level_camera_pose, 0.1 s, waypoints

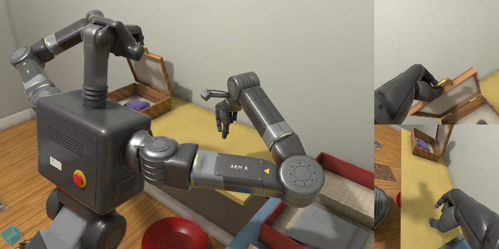R 134 570 899, 2 100 -8, -21 8 97, 17, tips 15 24 124, 15 70 125, 7 43 74, -10 40 66, -21 39 59. L -183 444 1350, 37 89 26, -63 44 -64, 0, tips 15 -40 124, 17 -50 125, 6 -44 73, -10 -40 65, -21 -39 58. Base. Camera 733, 2 52 85, 100 -3 0
R534642475502600492479508597017t500500500i500500500m500500500r500500500l500500500 L454611588537589526437544436000t500500500i500500500m500500500r500500500l500500500 B500500500

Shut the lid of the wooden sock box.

R534642475502600492479508597018i499499500l501500500 L441623572536590525436543436000t502484494i503517494m500500496r500500496l501499496
